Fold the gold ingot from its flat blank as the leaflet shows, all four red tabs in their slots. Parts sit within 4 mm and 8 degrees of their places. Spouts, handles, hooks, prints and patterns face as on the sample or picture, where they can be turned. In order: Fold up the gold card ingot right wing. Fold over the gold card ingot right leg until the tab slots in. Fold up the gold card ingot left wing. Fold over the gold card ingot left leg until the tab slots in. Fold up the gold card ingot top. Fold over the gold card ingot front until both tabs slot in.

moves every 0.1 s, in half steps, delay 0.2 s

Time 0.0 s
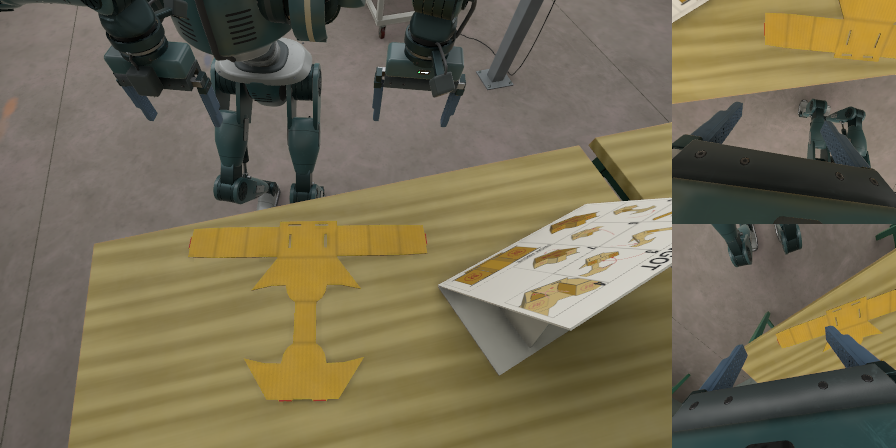C562 R430602359501600500599499485110e364561392 L529610363500600500401500514110e559563432

hold
R500496500 L500496500
R500484500e500484500 L500482500e500482500
R500466500e500466500 L500466500e500466500
R500452500e500454500 L500452500e500454500
R500446500e503452501 L500446500e498450501
R500450500e503454501 L500450500e498452501
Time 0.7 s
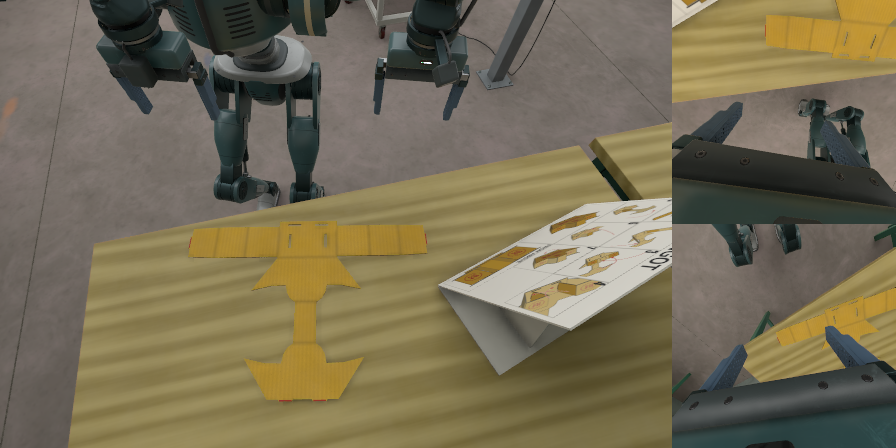C562 R430596359501600500599499485110e364555392 L529603363500600500401500514110e559557432

R500456500e500458500 L500458500e500458500
R500460500e500458500 L500460500e500460500
R500460500e500458500 L500460500e500460500
R500462500e500460500 L500460500e500460500
R500466500e497462499 L500466500e502462499
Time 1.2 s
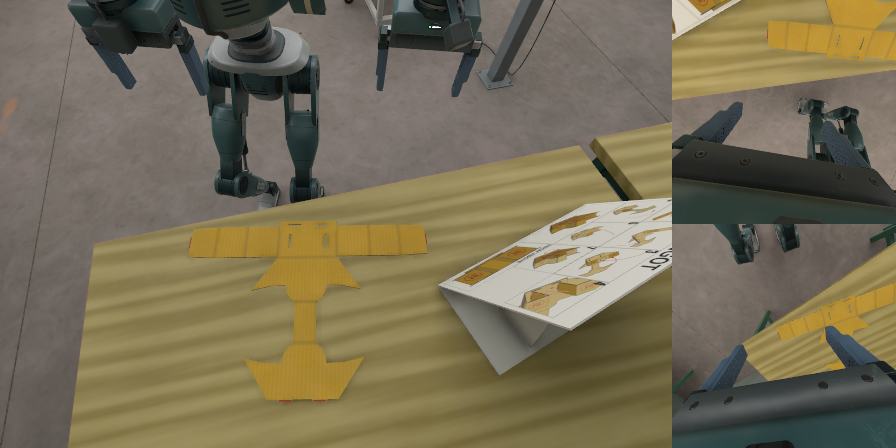C562 R430584359501600500599499485110e364543392 L529591363500600500401500514110e559545432

R500480500e497472497 L500480500e504474499
Le502488499
hold
hold
hold
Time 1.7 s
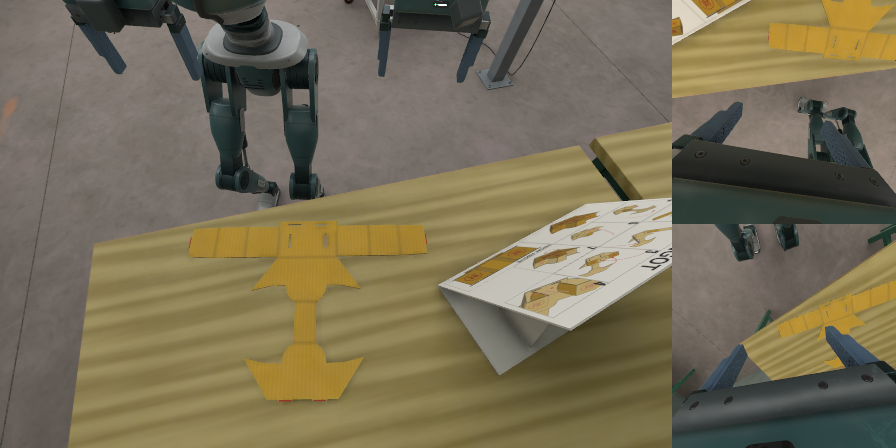C562 R430579359501600500599499485110e364537392 L529587363500600500401500514110e559540432

hold
B501501501
B503505503
B507512506
B511518509
B515523511
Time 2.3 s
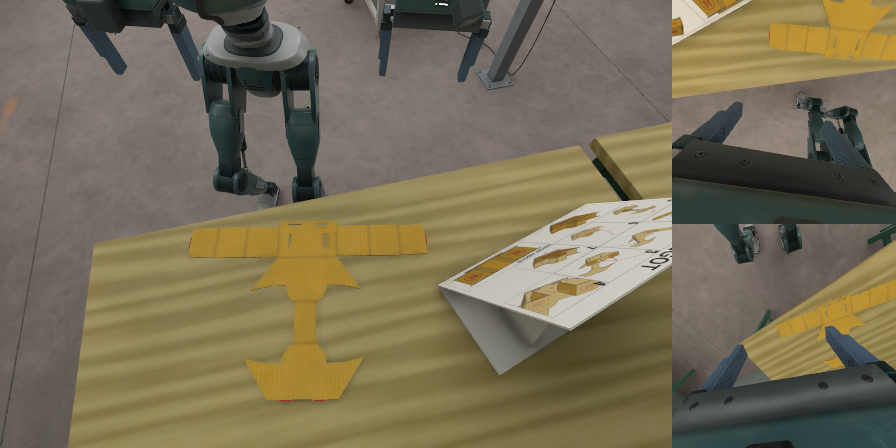C562 R432579358501600499599499485110e366537390 L530586363501600500401501513110e561540431

B517528514
B519532516
B521535518
B522536518
B522536518
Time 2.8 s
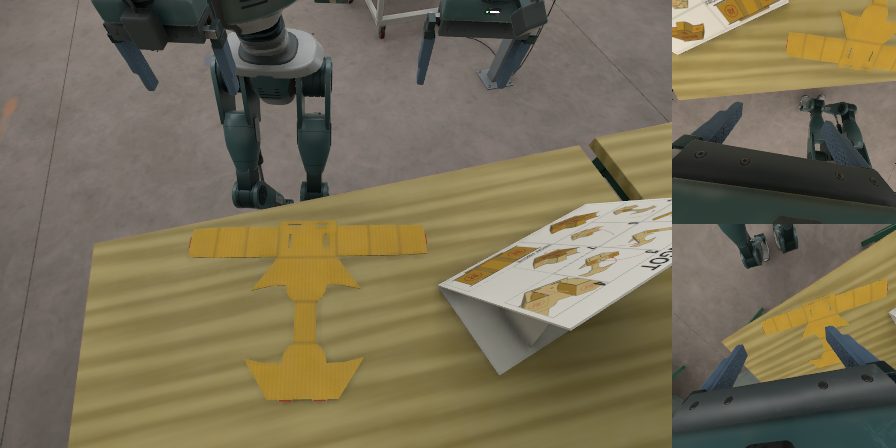C562 R450579348501600500599499490110e384537375 L548586357500600500400500509110e577540427

B522535518
B521534518
B519532516
B517528514
B514523512
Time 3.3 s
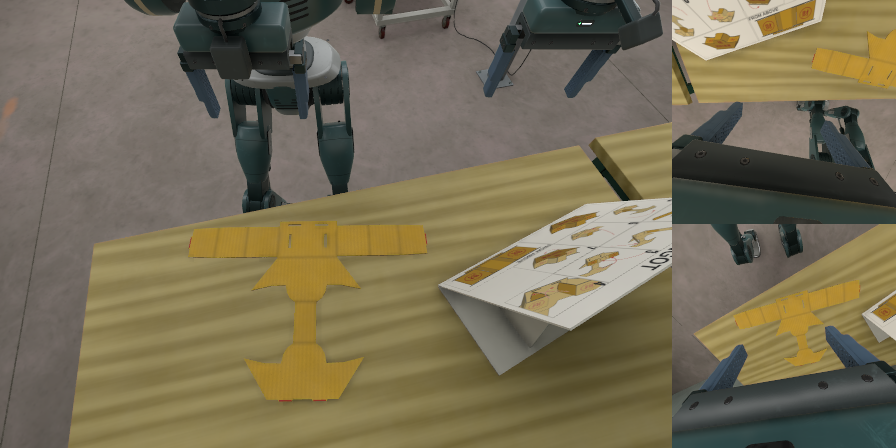C562 R475579335501600500600499497110e407537358 L573586351500600500400500502110e596540422

B511518509
B507512506
B504506503
hold
hold
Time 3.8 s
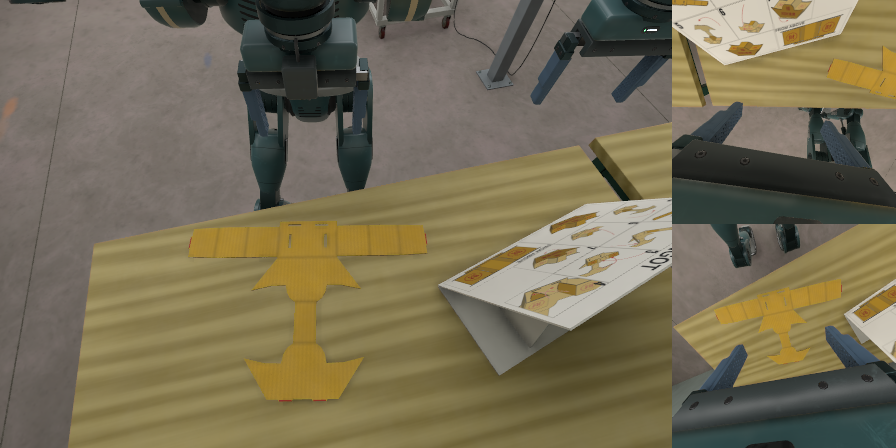C562 R489579329501600500600499500110e418537351 L586587348500600500400500498110e604540421

hold
hold
R499502496501510496460 L517510494494496489481
R497506492503522489460 L535520486487490479500
R496510487504536480460 L554530480479482467500
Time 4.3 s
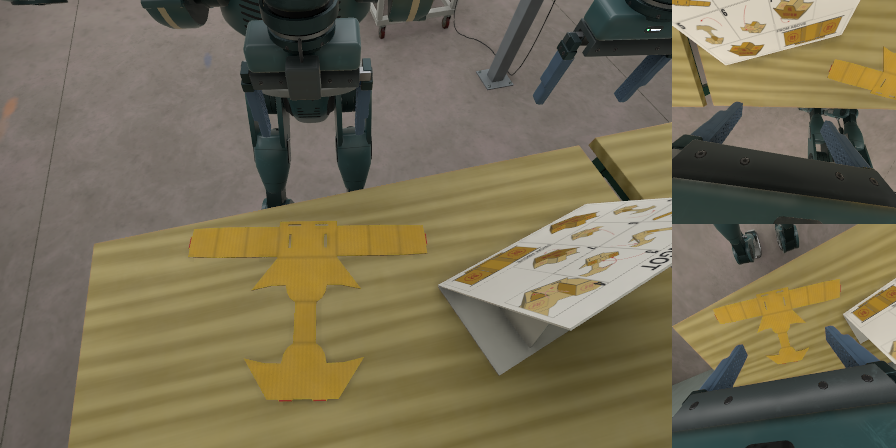C562 R489579329501600500600499500110e417537351 L586586348501600500400501498108e604540421

R494512481506544475460 L572536474471480457500
R493512479507550470460 L577538466465482451500
R496512480509552470460 L574536457458490451500
R499510484512550467460 L558536447453504452500
R504510486515546463460 L537536439450516456500
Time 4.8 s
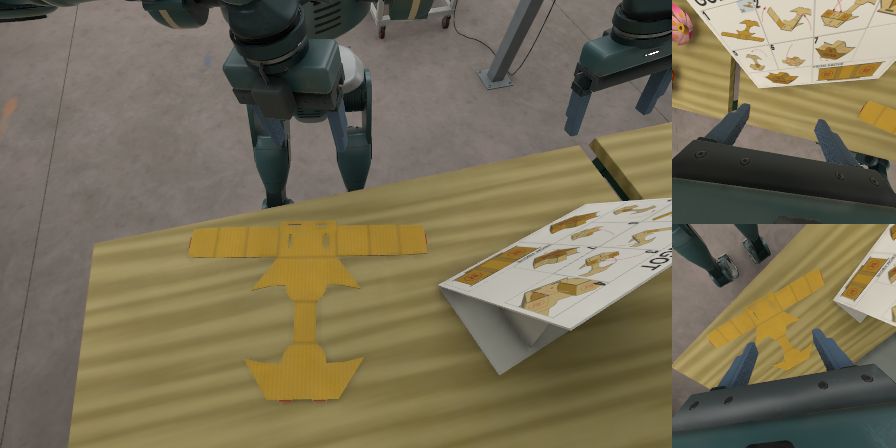C562 R487582325522597500591479463068e405543350 L602595342537590478408533480091e606543425

R504508486519544462467 L503538432453530465500
R504506486523544461500e444534508 L472540427457542472500
R504502488524542458500 L447542429465550478500
R505500490523538456500 L430542435473552482500
R503496489525536454500 L419544438478552484500
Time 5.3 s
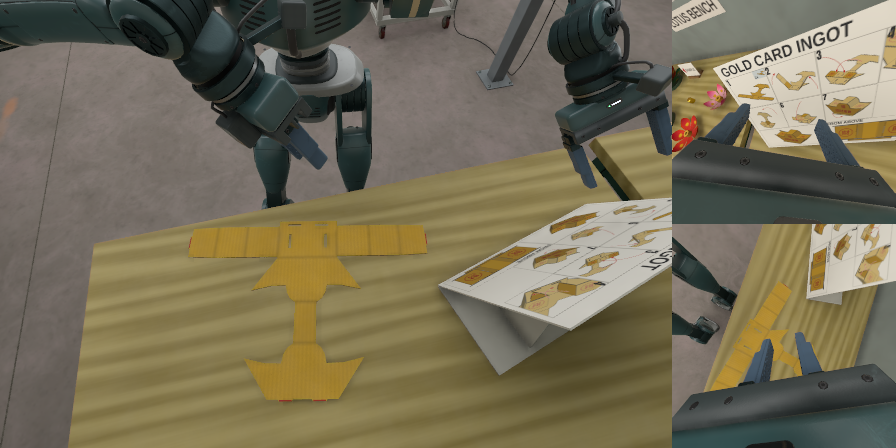C562 R488584321554584500556464426023e390552351 L604605325549558435416552483091e609552424

R500494487525534454500 L413542442480552484500
R497490484525532454500 L411540447483550480500
R492488482524532452500 L410536452482550478500
R487488479522532453500 L410534456483550474500
R480486477520532453500 L408528459482548470500
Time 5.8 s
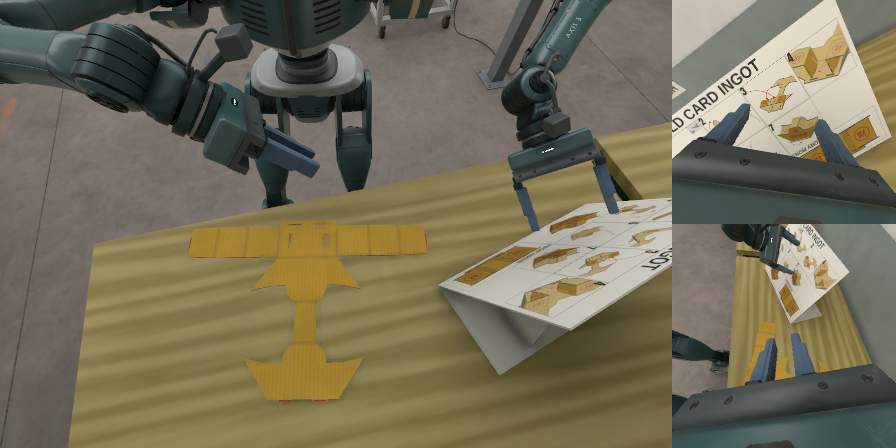C562 R488582317583555494514469406021e376566356 L582616310519538409424564510091e612573417

R472488471518532454500 L405524462481548468500
R464492468517532456500 L404518464479546467500
R455496466516532459500 L403512467478546465500
R451498466515532461500 L402506471477546463500
R444504466513532464500 L402502478477544463500
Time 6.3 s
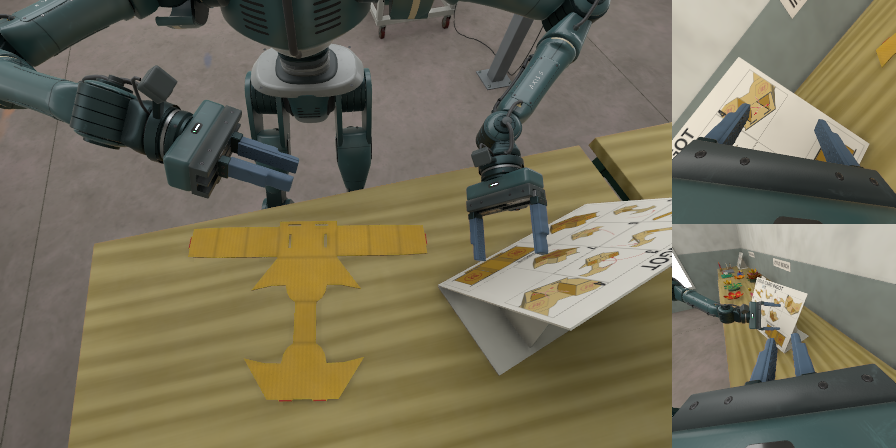C562 R481580310594520474476488404021e365578365 L557622300485519403453585524091e608596411

R439508468512534467500 L399498483475544464500
R435514469511534471500 L399496487474544465500
R432516472510534473500 L398494492474544465500
R428520473510534473500 L398494498474544466500
R424524479509534476500 L398494504474544466500
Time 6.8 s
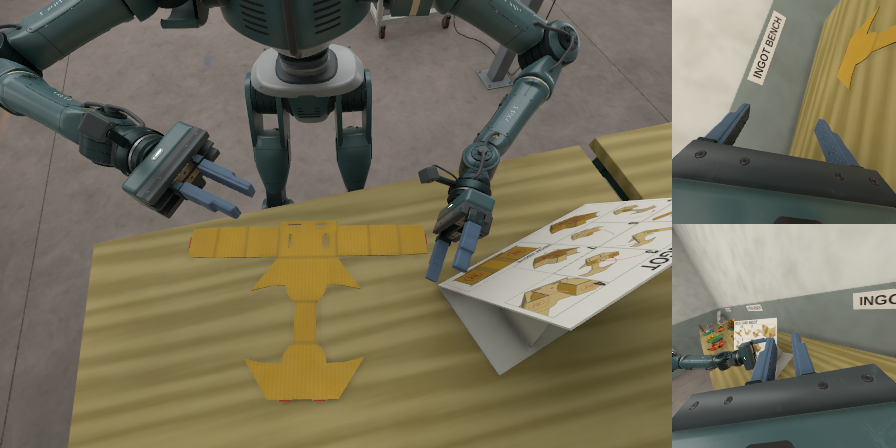C562 R464582301585497447447511416021e357586376 L530622295451508413493599514091e601608401

R421528484510534478500 L400498510474544466500
R420530488510534480500 L399498514474546466500
R420532493510532480500 L401502520476546466500
R419534497508530480500 L405506525475546464500
R419534504508530480500 L409512530475548464500
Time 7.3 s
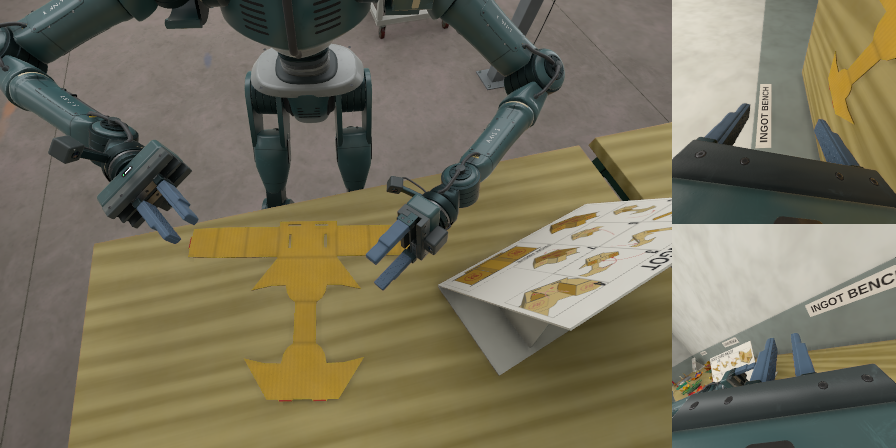C562 R444589297562487423428531437021e351590388 L504622297422510438524596485091e593611387

R418532508508530479500 L413516535475550464500e460502448
R418532514509528476500 L418522540477550463500e457498447
R421532522508526474500 L423528540477548463500e458488442
R423528530505522471500 L428534543479550461500e455478439
R427526535504520467500 L434538543480550458500e448474439
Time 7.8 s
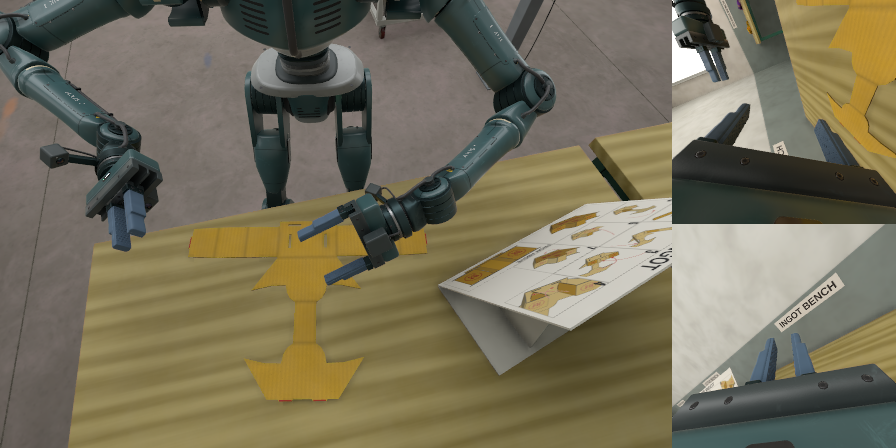C562 R422597299536484408423550461021e347589399 L481626306408529473539577450091e583609373

R435520538505516463500 L442542542480550454500e444470440
R445518544503510457500 L449548542480550452500
R454514547499504452500 L456552540482548451500
R465510547498498450500 L462554538483546449500
R477508545499492446500 L467556534482544445500
